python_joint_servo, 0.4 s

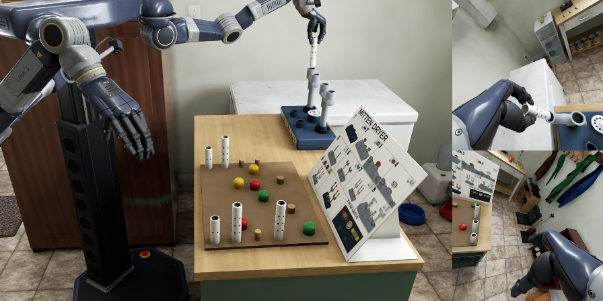R joints 70 79 -47 103 71 -100 19, 464 -361 371, 0 0 -100, 100 0 0, 96, tips 15 -12 123, 21 106 124, 4 106 125, -13 107 122, -28 104 102. L joints 66 89 -34 31 30 -78 12, 452 770 351, 0 0 -100, -49 -87 0, 17, tips 15 -29 124, 24 -59 125, 6 -62 125, -10 -43 56, -22 -42 51. Torso joints 701. Base. Camera 1016 -884 756, -45 75 -48, 86 52 1
right.servo_j([1.228, 1.373, -0.821, 1.790, 1.233, -1.738, 0.328])
right.gripper.move(0.096)
right.move_thumb(0.015, -0.012, 0.123)
right.move_index(0.021, 0.106, 0.124)
right.move_middle(0.004, 0.106, 0.125)
right.move_ring(-0.013, 0.107, 0.122)
right.move_little(-0.028, 0.104, 0.102)
left.servo_j([1.152, 1.560, -0.601, 0.536, 0.526, -1.363, 0.216])
left.gripper.move(0.017)
left.move_thumb(0.015, -0.029, 0.124)
left.move_index(0.024, -0.059, 0.125)
left.move_middle(0.006, -0.062, 0.125)
left.move_ring(-0.010, -0.043, 0.056)
left.move_little(-0.022, -0.042, 0.051)
torso.move(0.701)
base.move(0.000, 0.000, 0.000)

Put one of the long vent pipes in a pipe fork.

left.servo_j([1.165, 1.512, -0.604, 0.591, 0.516, -1.363, 0.234])
left.gripper.move(0.002)
left.move_thumb(0.015, -0.042, 0.120)
left.move_index(0.023, -0.055, 0.123)
left.move_middle(0.006, -0.054, 0.122)
left.move_ring(-0.011, -0.042, 0.056)
